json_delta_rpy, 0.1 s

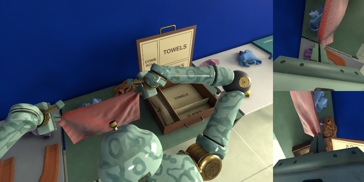R 476 -144 353, 49 21 -85, 87 1 50, 3. L 475 239 353, 50 -14 -86, -87 -2 -50, 4. Base. Camera 8 25 924, 62 -21 -75, -37 -93 -5

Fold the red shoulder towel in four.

{"right": {"position": {"x": 1.1, "y": 2.3, "z": 0.4}, "grip": 0.03}, "left": {"position": {"x": 0.3, "y": 1.0, "z": 0.0}, "grip": 0.00}, "base": {"forward": -0.6, "left": -0.6, "turn_left": 0.0}}
